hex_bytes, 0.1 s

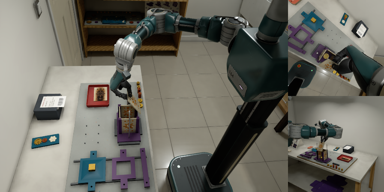R -28 673 660, 50 86 6, -86 50 -8, 0, tips 15 39 124, 24 52 126, 6 53 125, -10 43 56, -22 42 51. Base. Camera 916, 4 71 70, 100 -6 0

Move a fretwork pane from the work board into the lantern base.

80380A80B80F8017FDFFF800800800800800800800800800800800800800800800800800800
